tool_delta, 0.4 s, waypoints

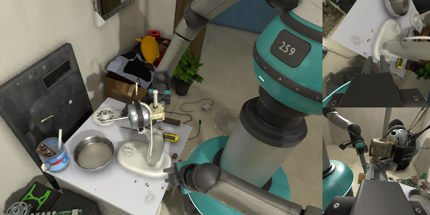R 20 541 486, -5 6 -100, -100 0 5, 9. L 59 646 350, -33 82 46, -21 -54 81, 20. Camera 752, 4 70 72, 100 -6 0

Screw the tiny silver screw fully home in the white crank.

R499499500499500500514 L500500500501500500500
